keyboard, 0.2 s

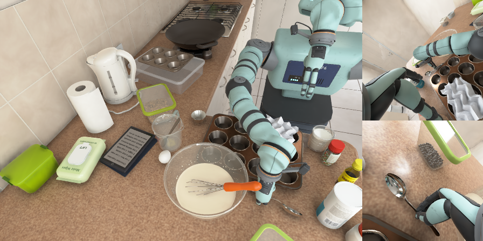R 205 672 325, 23 91 35, -51 42 -75, 0, tips 13 35 104, 17 44 104, 5 46 105. L 346 427 562, 0 100 0, 35 0 94, 81, tips 13 10 103, 18 -89 104, 3 -90 105. Camera 1589, -6 70 71, 100 9 0

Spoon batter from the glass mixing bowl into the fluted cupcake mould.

R> r9
